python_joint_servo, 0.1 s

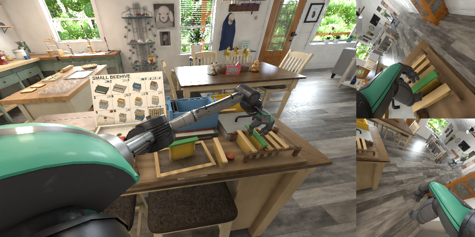R joints 29 76 19 116 81 -104 21, 382 -405 1271, -1 0 -100, 100 0 -1, 28, tips 15 26 124, 24 68 126, 6 68 125, -10 40 66, -21 39 60. L joints 63 29 -48 72 54 -67 -12, 646 162 1022, 9 14 -99, -79 62 1, 32, tips 15 -23 124, 24 -70 126, 6 -70 125, -10 -40 66, -21 -39 60. Torso joints 343. Base. Head 45 32. Camera 81 63 1419, 58 59 -55, 70 -71 -3
right.servo_j([0.510, 1.323, 0.329, 2.016, 1.412, -1.813, 0.368])
right.gripper.move(0.028)
right.move_thumb(0.015, 0.026, 0.124)
right.move_index(0.024, 0.068, 0.126)
right.move_middle(0.006, 0.068, 0.125)
right.move_ring(-0.010, 0.040, 0.066)
right.move_little(-0.021, 0.039, 0.060)
left.servo_j([1.095, 0.514, -0.843, 1.262, 0.951, -1.172, -0.212])
left.gripper.move(0.032)
left.move_thumb(0.015, -0.023, 0.124)
left.move_index(0.024, -0.070, 0.126)
left.move_middle(0.006, -0.070, 0.125)
left.move_ring(-0.010, -0.040, 0.066)
left.move_little(-0.021, -0.039, 0.060)
torso.move(0.343)
base.move(0.000, 0.000, 0.000)
head.move(0.777, 0.558)

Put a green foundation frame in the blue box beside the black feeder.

right.move_thumb(0.014, 0.025, 0.124)
right.move_index(0.024, 0.067, 0.125)
right.move_ring(-0.010, 0.040, 0.065)
left.servo_j([1.088, 0.512, -0.844, 1.257, 0.948, -1.162, -0.216])
